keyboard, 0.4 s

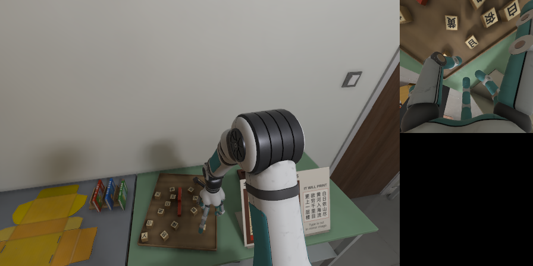R 54 777 491, 0 100 1, 99 0 -12, 40, tips 0 -28 147, 112 -37 129, 16 22 146, -17 23 147, -113 -36 129. Base. Camera 876, 0 58 81, 100 0 0

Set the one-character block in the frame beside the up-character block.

> a36 f26 s45 e2 x1
